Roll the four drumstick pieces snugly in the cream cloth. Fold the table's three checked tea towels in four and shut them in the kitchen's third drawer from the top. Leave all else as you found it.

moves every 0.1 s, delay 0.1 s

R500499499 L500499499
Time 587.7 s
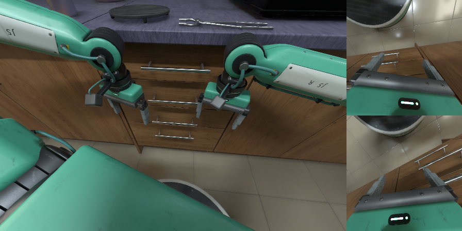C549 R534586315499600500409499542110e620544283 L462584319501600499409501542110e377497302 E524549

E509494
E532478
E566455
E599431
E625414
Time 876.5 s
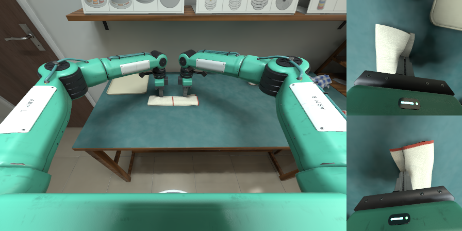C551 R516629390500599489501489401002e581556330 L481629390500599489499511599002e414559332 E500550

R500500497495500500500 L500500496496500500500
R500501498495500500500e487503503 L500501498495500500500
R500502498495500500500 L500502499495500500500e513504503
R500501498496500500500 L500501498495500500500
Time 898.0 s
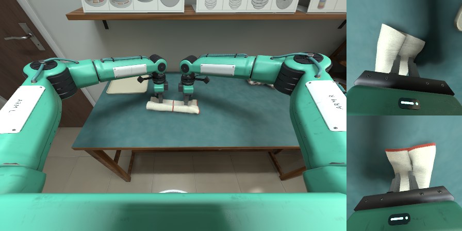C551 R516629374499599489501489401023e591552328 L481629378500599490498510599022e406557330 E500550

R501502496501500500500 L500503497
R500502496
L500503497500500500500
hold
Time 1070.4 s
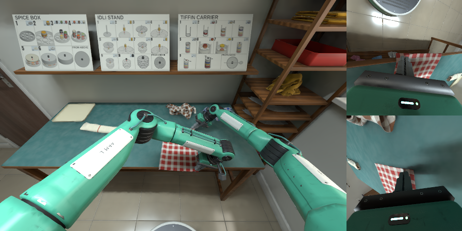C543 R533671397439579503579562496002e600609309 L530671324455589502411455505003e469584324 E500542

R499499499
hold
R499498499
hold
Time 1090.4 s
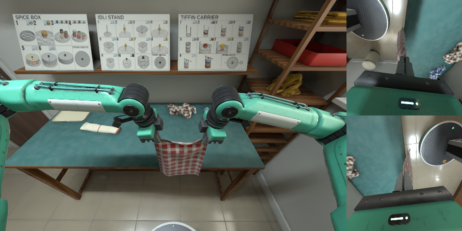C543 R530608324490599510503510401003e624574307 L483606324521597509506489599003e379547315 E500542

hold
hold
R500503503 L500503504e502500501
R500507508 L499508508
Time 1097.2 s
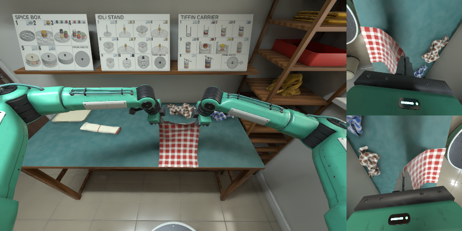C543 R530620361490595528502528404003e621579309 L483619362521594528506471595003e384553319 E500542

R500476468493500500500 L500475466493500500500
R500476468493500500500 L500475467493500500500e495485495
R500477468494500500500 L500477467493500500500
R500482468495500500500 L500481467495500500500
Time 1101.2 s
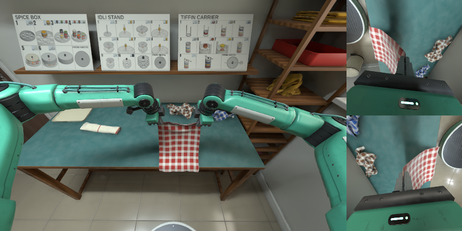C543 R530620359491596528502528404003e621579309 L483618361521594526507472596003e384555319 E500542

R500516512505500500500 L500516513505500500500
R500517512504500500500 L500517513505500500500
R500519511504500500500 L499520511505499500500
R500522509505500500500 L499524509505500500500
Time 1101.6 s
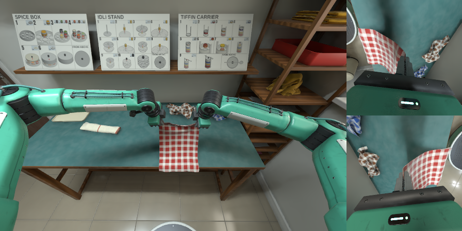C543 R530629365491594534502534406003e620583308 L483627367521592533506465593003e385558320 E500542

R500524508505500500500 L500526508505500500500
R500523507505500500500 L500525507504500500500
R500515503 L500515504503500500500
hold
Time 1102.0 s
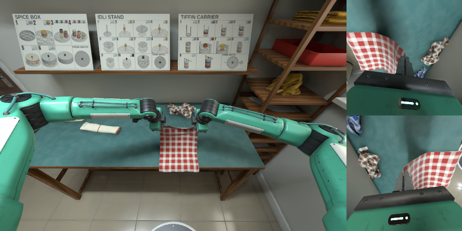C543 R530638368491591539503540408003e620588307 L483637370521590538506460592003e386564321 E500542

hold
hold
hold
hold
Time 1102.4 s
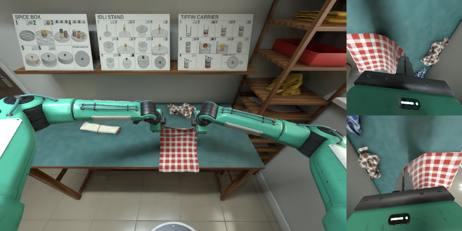C543 R530638368491591540502540408003e620588307 L484637370521590539506459591003e386564321 E500542

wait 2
R499508497504500500500 L500508496503500500500
R499517496506500500500 L500517494506500500500
R500521494507500500500 L500521492507500500500e500515499
R500518494508500500500 L499519492508500500500e500512499
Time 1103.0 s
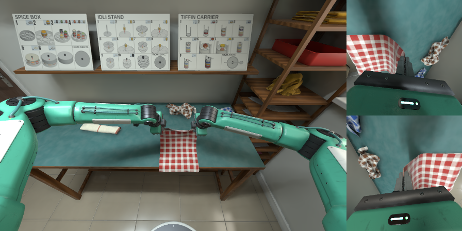C543 R530643367491589545502545411003e621592305 L484642369521588543506455589003e386568320 E500542

R500513489508500501500 L499514487508500500500e499512498
R500507484508500500500 L500507483508500500500
R500502482508500500500 L500502480508500500500
R500502482508500500500 L500502480508500500500
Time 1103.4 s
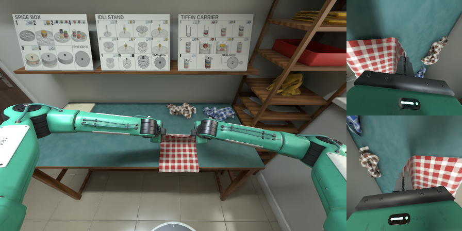C543 R530648362491583555502555417003e623596301 L484647364521582553507445583003e384573319 E500542

R500503482508500500500 L499503480508500500500
R500504482508500500500e504506493 L500504480508500500500
R500506482508500500500e504508492 L500506480508500500500
R500509481508500500500 L500509479508500500500
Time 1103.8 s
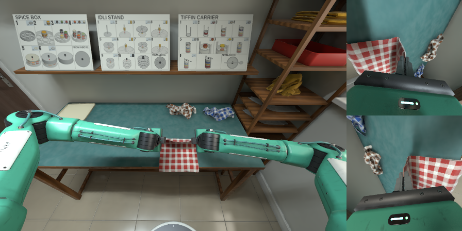C543 R530649355491576564502564424003e625600297 L483649356521575562506435576003e383579317 E500542

R500510480508500500500 L500511479508500500500
R500511480508500499500 L500511479508500500500
R500511480508500499500 L500511479508500500500e504518497
R500511480508500500500 L500511479508499500500
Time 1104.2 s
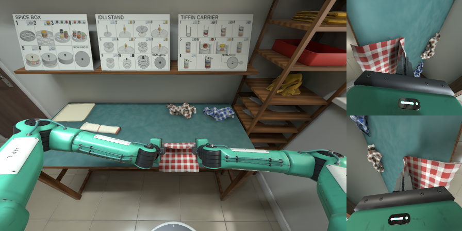C543 R530654347491568572503573432003e626606292 L483653347521568570506427568003e384588316 E500542

R500511482507500501500 L500512480507500500500
R500512483506500500500 L500513481507500500500
R500513484507500500500 L499514482507500500500
R500514483507500500500 L500514482507500500500
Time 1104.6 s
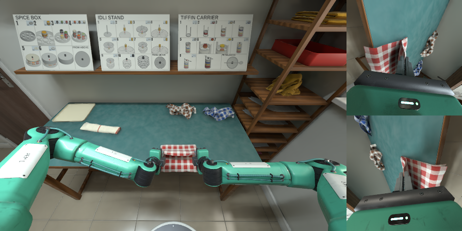C543 R530659340491561579502579439003e626612287 L483659339522560577506420560003e385597313 E500542

R500513483506500500500 L500514483506500500500e507518496
R500512484506500500500e498510493 L500514483506500500500e508516497
R500511487505500500500 L499512486505500501500
R499510489504500500500 L499510488504500501500
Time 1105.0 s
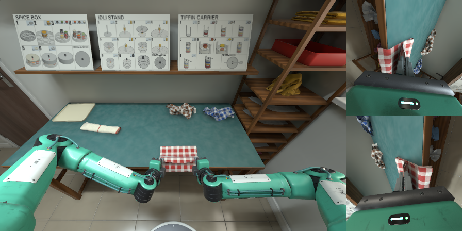C543 R530665334491553584502585447003e626617283 L483665332522553582506415553003e388604312 E500542

R499509490504500500500 L500509489503500500500
R500509489503500500500 L500509489503500500500
R500508489503500500500 L500509489503500500500
R500507491503500500500 L500508490503500500500
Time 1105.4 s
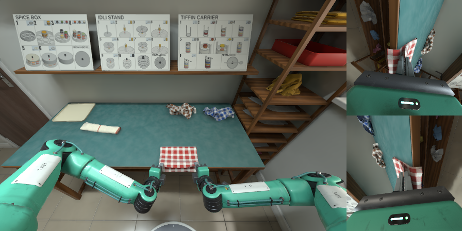C543 R530669329491549587502587451003e625620280 L483669328521549584506413549003e390609310 E500542

R500504494 L500505493
L500501497501500500500
hold
hold
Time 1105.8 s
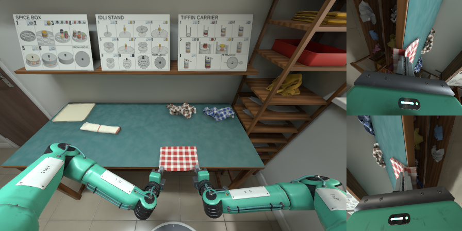C543 R530671328491547588502588453003e625621279 L483671326521547586506412547003e390611309 E500542

R500500499500500499511 L500499499501500500511
hold
R499499499 L500499499500500500500
hold
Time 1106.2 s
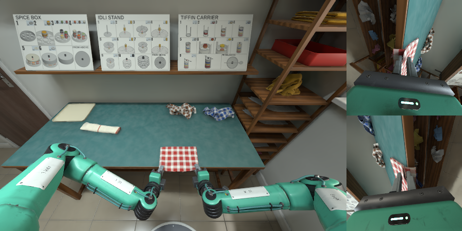C543 R530671328491548588503588453014e625621279 L483671326521547586506412547014e390611309 E500542

hold
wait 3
R500500492502500500503 L499500493502500500503
R500500485504500500506 L499500486504500500506
R500499480505500500500 L500500481505500500500
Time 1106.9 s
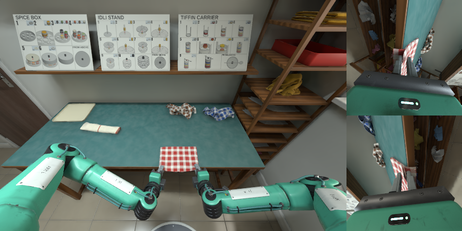C543 R530671324491545589503589455020e625623277 L483671323521545587506411544020e391613308 E500542

R500498481505500500510 L500498481505500500510e502514491
R500497480503500500500 L500497482e496516485
R500495479502500500510 L499495483501500500510e492516482
R499493479 L500494483e494513485
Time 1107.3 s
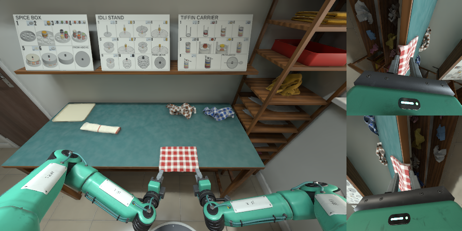C543 R530670318491541591503591459039e625625274 L483670317521541589506409541038e390620302 E500542

R500493480500500500500 L500493483e496512487
R500495487 L500495489e497508491
hold
hold
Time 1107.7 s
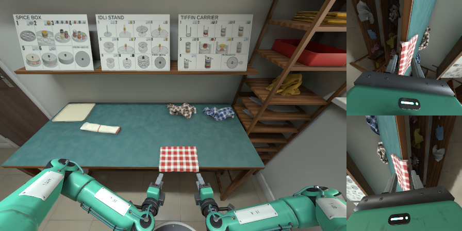C543 R530668311491541591503591459040e625626272 L483668312521541589506409541040e388623299 E500542

hold
hold
hold
B500501504
B500503512
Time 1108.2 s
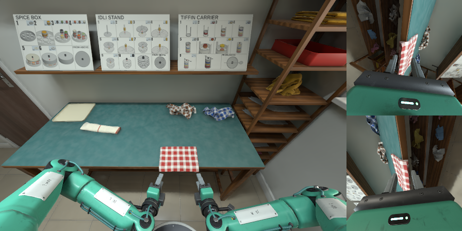C543 R530668311491541591503591459040e625626272 L483668312521541589506409540040e388623299 E500542

B501505521
B501506529
B501508537
B501510545
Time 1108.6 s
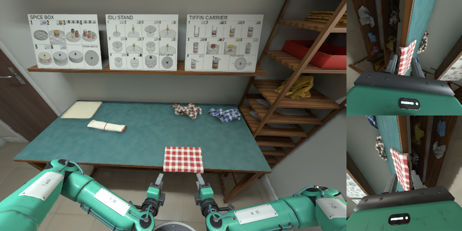C543 R530668311491541591503591459040e623626274 L483668312521541589506409541040e387623297 E500542

B502512553
B502513560
B502515566
B501516570
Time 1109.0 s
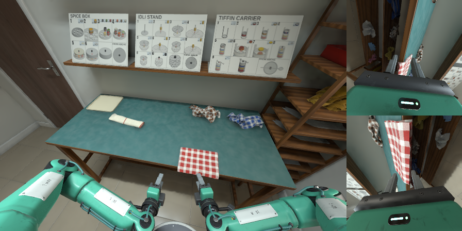C543 R530668311491541591503591459040e622626275 L483668312521541589506409541040e385623296 E500542

L499499499 B501517575
B502518579
B502518582
B502519584
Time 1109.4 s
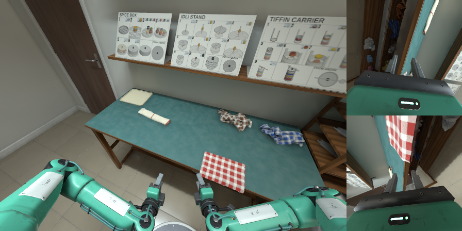C543 R530668311491541591503591459040e622626276 L483668312522541589506409540040e385623296 E500542

B502519585
B502519585
B501519584
B501519583
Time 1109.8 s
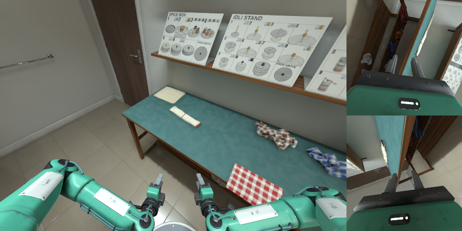C543 R530668311491541591503591459040e622626276 L483668312522541589506409541040e385623295 E500542

B502518580
B502517577
B502516572
B501515567
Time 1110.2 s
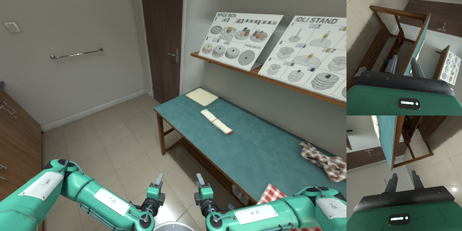C543 R530668311491541591503591459040e623626275 L483668312522541589506409541040e385623296 E500542

B501513561
B501512555
B502511547
B501509540
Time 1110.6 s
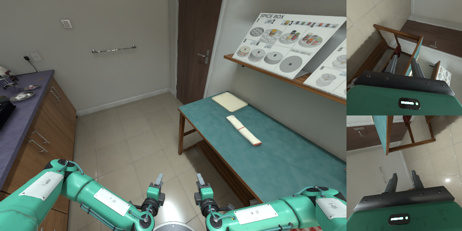C543 R530668311491541591503591459040e624626274 L483668312522541589506409540040e387623297 E500542

B501507532
B501505523
B501503514
hold
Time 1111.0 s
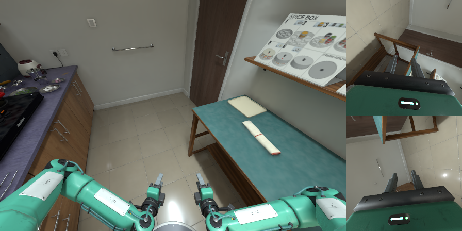C543 R530668311491541591503591459040e625626272 L483668312522541589506409540040e389623299 E500542

hold
hold
B501500503
B502499509
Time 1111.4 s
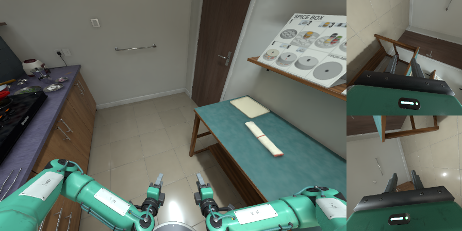C543 R530668311491541591503591459040e625626273 L483668312522541589506409540040e388623299 E500542

B505498519
B508496529
B511495539
B513495548
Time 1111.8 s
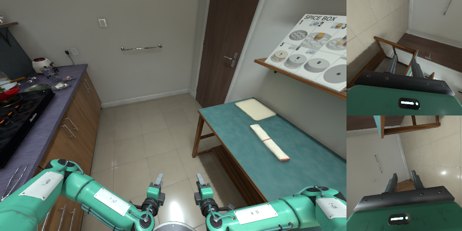C543 R530668312491541591503591459040e624626275 L483668312522541589506409540040e387623298 E500542

B515494556
B517493563
B518493570
B520492575
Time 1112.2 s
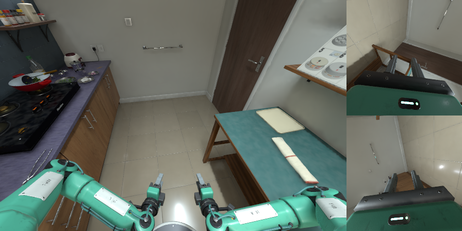C543 R530668312491541591503591459040e624626277 L483668312522541589506409540040e386623297 E500542

B521492578
B522491581
B522492583
B522492583
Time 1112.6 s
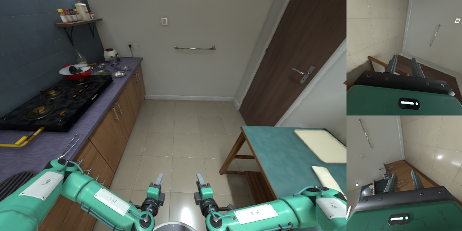C543 R530668311491541591503591459040e625626272 L483668312522541589506409541040e388623299 E500542

B522492582
B522491578
B520492575
B519493570
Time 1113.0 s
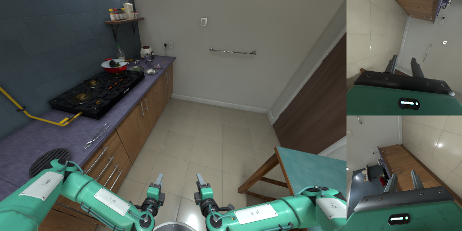C543 R530668311491541591503591459040e624626277 L483668312522541589506409540040e387623297 E500542

B517493563
B515494556
B512495548
B510496539
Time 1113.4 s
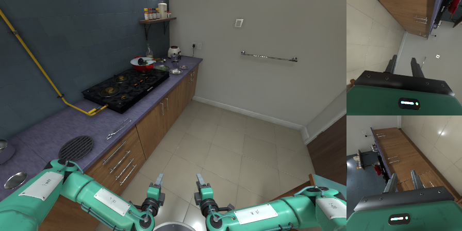C543 R530668311491541591503591459040e624626274 L483668312522541589506409541040e387623297 E500542

B508496529
B505497519
B502499509
B501499506
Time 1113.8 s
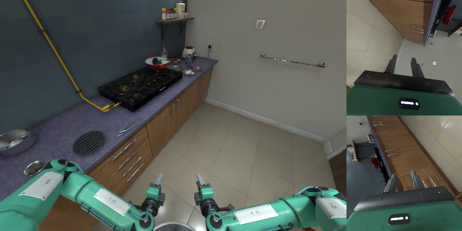C543 R530668311491541591503591459040e625626272 L483668312522541589506409541040e388623298 E500542

B501497511
B502494522
B503492532
B504489542
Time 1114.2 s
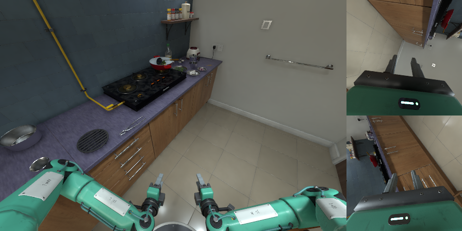C543 R530668311491541591503591459040e625626274 L483668312522541589506409540040e388623298 E500542

B504487551
B505485559
B505483565
B506481571
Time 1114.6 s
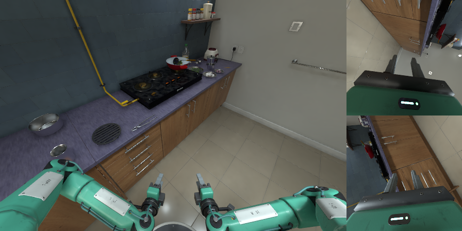C543 R530668312491541591503591459040e625626276 L483668312522541589506409540040e387623296 E500542

B507480576
B508480580
B508479582
B507479583
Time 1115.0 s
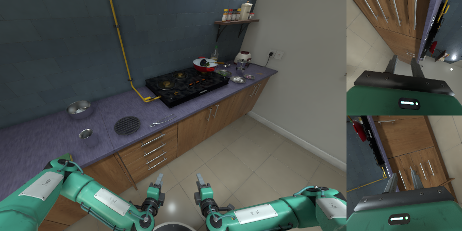C543 R530668311491541591503591459040e624626276 L483668312522541589506409540040e387623296 E500542

B507479583
B507479581
B507480578
B507481574
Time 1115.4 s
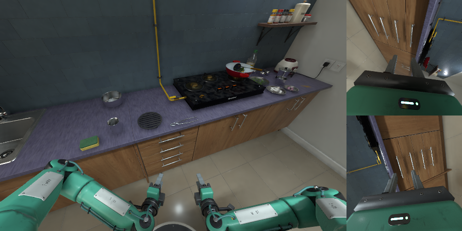C543 R530668311491541591503591459040e624626276 L483668312522541589506409540040e387623296 E500542

B507482568
B505484561
B504487554
B504489546
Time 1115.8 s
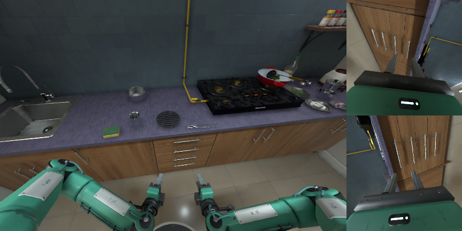C543 R529668311491541591503591459040e624626274 L483668312522541589506409541040e387623296 E500542

B503490536
B502493526
B501496516
hold
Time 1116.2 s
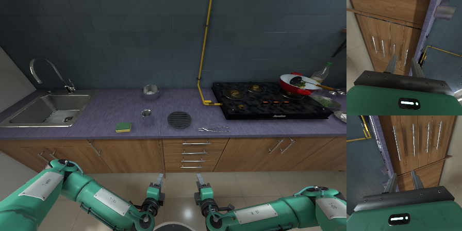C543 R529668311491541591503591459040e624626273 L483668312522541589506409540040e388623298 E500542

hold
hold
hold
hold
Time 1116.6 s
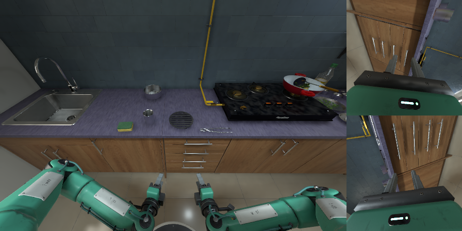C543 R530668311491541591503591459040e625626272 L483668312522541589506409540040e388623299 E500542

R500502499 L500502499
R500505499e500506500 L500505499e500506500
R499510499e500511501 L500510499e500511501
R500514500e500515501 L500513499e499515501
R500517500e500518501 L499517500e499517501
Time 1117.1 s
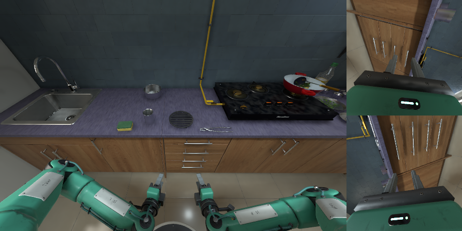C543 R530668311491541591503591459040e625627272 L483668312522541589506409540040e388624299 E500542

R500520499e500521500 L499521499e499521500
R499524499e499523500 L500524499e500523499
R500526499e499523499 L500526499e500523499
R500525499e500522499 L500524499e500522499
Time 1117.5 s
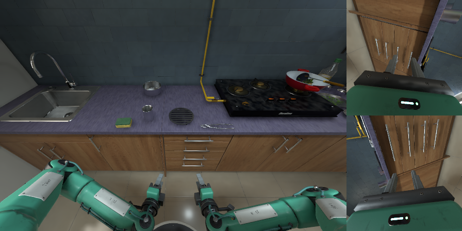C543 R530669311491541591503591459040e625628272 L483669312522541589506409540040e388624298 E500542

R500521499e500521500 L500522499e500521500
R500519499e500521501 L500520500e500521500
R500520499e500521501 L499520500e500521501
R500521499e500522500 L499521499e500521500
